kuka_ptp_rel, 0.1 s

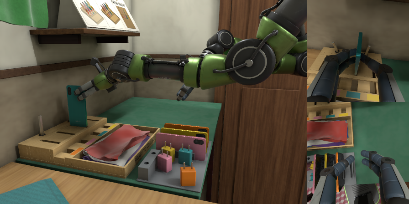R joints -13 -26 136 24 -65 105, 416 -138 158, 52 -14 -84, -26 -96 0, 16, tips 0 -17 146, 12 15 147, -12 16 147. L joints -22 28 65 51 -41 52, 771 -89 170, 85 -17 -49, -20 -98 -2, 2, tips 0 10 145, 12 -9 146, -12 -9 146. Torso joints 678. Base. Camera 467 710 350, 6 -97 -25, -100 -6 -1

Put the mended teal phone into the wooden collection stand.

R: GRIP(15.7)
L: PTP_REL {A1 0.03, A2 0.06, A3 -0.46, A4 0.37, A5 0.22, A6 -0.49}
L: GRIP(0.0)
